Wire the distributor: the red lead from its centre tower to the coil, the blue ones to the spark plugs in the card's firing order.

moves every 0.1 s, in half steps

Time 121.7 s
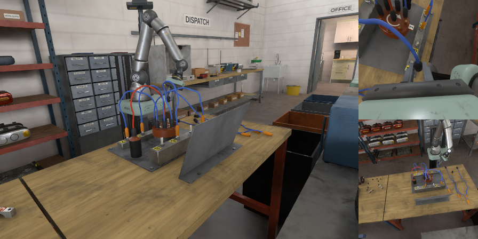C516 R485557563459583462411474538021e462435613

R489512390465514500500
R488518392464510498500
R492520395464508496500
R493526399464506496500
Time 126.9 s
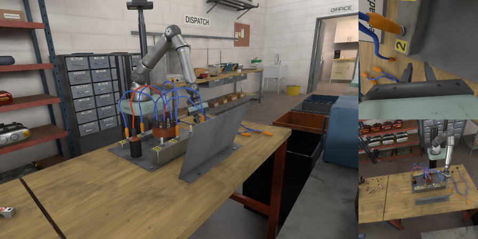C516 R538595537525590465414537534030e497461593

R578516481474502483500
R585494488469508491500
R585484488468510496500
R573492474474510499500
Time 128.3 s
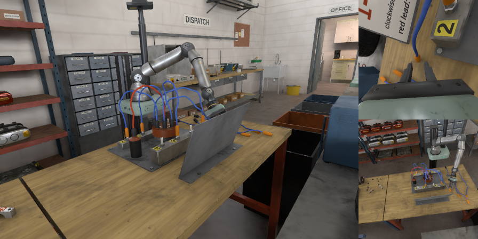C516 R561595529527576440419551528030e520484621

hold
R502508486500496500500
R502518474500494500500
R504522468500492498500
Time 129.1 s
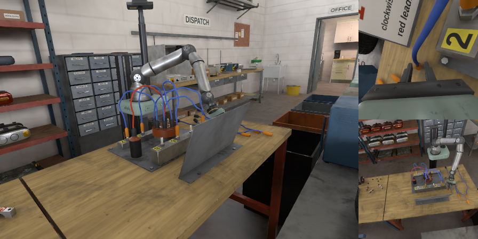C516 R562599522531576442417551523030e521489613

R500500500500500500470
hold
hold
hold
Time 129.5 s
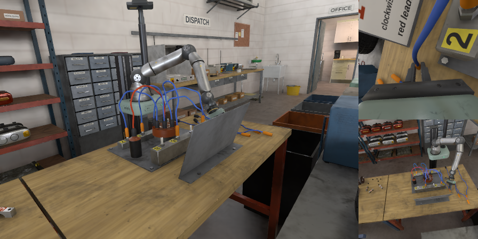C516 R562599522531576442417551523012e521489613

hold
hold
R498464498498496500500
R499428496496492499500
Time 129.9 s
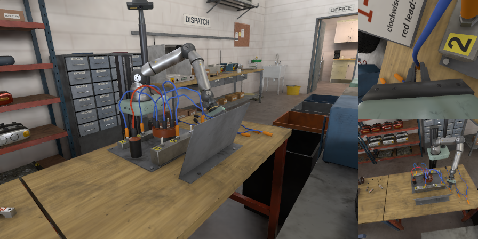C516 R562594522532575442417552521010e520486614

R495408493494486499500
R494400487490480498500e461432505
R491396484486476500500e461438512
R489398484484472499500e461444512
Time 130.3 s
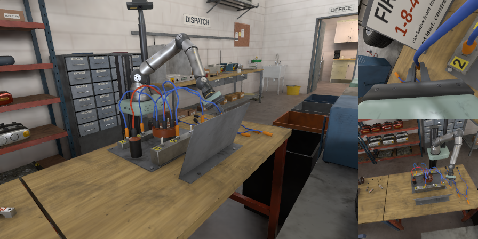C516 R560571519542570442415553502010e511471615

R487404480482470499500e464452508
R485410479482470501500e466458506
R481414479479470502500
R477416478479472502500
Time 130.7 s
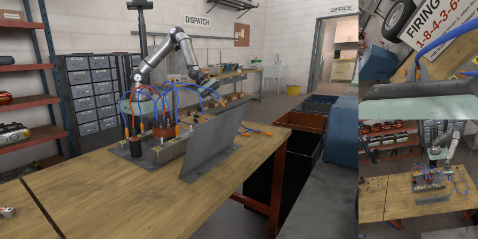C516 R556551515555561443418551475010e503461616

R474418477479472502500
R468420476479472504500e461466493
R464422473478472508500e459466491
R458424472480472511500e454464484
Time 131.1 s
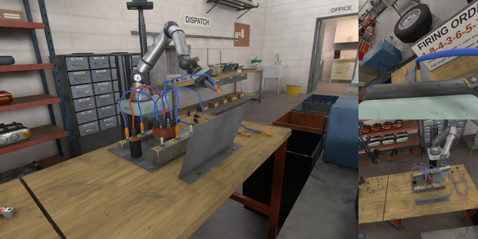C516 R549533509564555447424540450010e494452614

R449428467482472511500
R443436464481472513500
R437446456483472515500e465482466
R430454449487472516500e477494457
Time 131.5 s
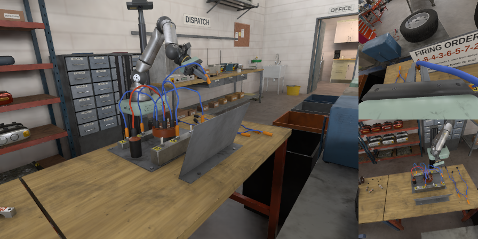C516 R535520500569556454434525429010e484446608

R429470441491472515500e490506441
R428486435496472513500e501520425
R431502427498472514500
R436512426500474512500
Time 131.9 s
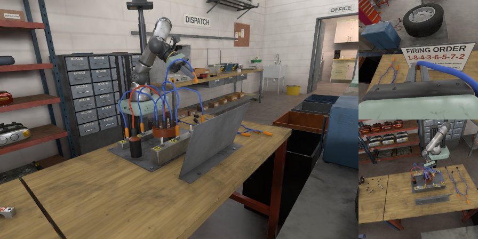C516 R519518485572562468448516416010e483450592

R438520424503476509500
R440528425503474509500
R442536423503474509500
R442540423501474508500
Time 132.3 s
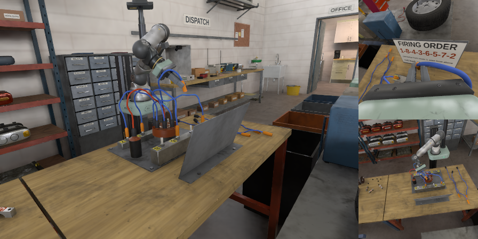C516 R507526470573566482462518409010e480462569

R442544425498472510500
R442546427496468511500
R447566442501470508500
R449572455497472508500
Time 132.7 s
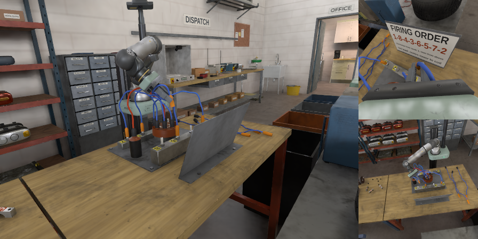C516 R494538456570571498482515403010e470480546

R450580473492472509500
R454586496488470508500e484562465
R462590520486470510500e509540485
R470590531486472512500
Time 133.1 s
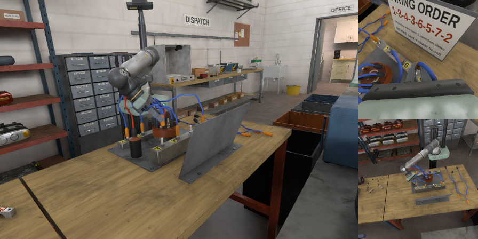C516 R484558456564576507504506400010e466493538

R480576533488480510500
R490560525491488507500
R496534513495494503500
hold
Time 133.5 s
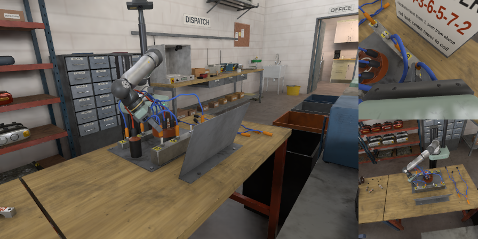C516 R481569461561579508512501401012e470495539

hold
R502500500
hold
R502502500500498500500
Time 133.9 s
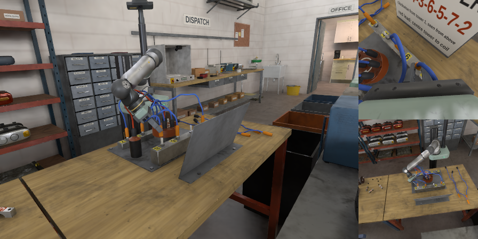C516 R482569461561579508512501401015e471495539

R506504501
R506508501498498502500
R504510501
R500512500
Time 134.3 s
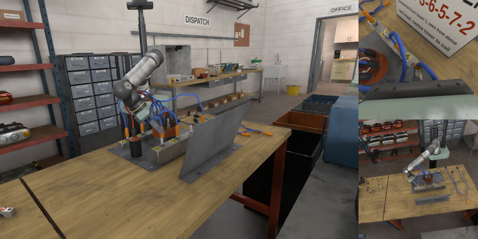C516 R483570461560580508513500401016e471496539

R500516500
R500520500
R502524500
R502524500
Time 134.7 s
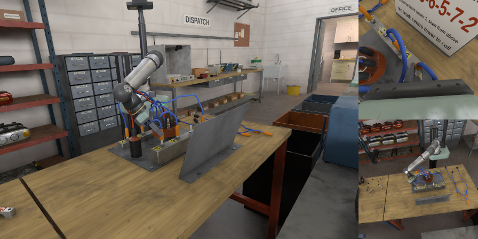C516 R482573461560580507513499401016e471497539

R504532501
R506532501502500502500
R508540501501500504500
R508546501
